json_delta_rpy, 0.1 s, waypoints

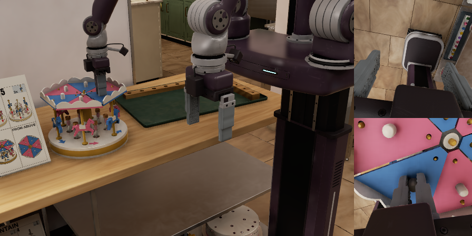R 391 -455 999, 0 0 -100, -17 -99 0, 13. L 440 168 1107, 0 0 -100, 0 -100 0, 94. Base. Camera 944 770 1466, -53 -75 -40, -81 58 -2

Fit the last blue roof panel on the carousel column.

{"right": {"position": {"x": -0.3, "y": 0.0, "z": -2.8}, "rotation": {"roll": 0.3, "pitch": 0.1, "yaw": -0.5}, "grip": 0.07}, "left": {"position": {"x": -0.1, "y": 0.0, "z": 0.0}, "rotation": {"roll": 0.0, "pitch": -0.1, "yaw": 0.0}}}
